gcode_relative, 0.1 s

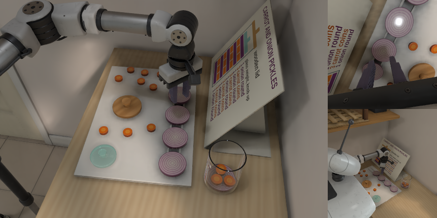R 717 330 113, 1 0 -100, -74 -67 -1, 32. Base. Camera 765 -260 717, -11 66 -75, 99 15 -1

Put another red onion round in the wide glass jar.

G91 G1 X0.0 Y0.4 Z-0.2 A0.0 B0.0 C0.0 S32.4
